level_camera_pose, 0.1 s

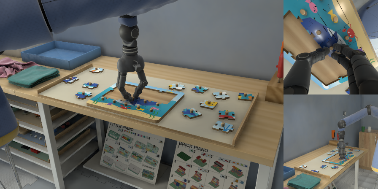R -59 525 1106, 0 100 0, -94 0 -35, 5, tips 0 -14 177, 15 16 179, -15 12 177. Camera 570, -2 43 90, 100 4 0
R485631527500600500406500465005t500500500i500500500m500500500

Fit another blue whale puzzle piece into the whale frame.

R485629526500600500406500465007t500499500i500500501
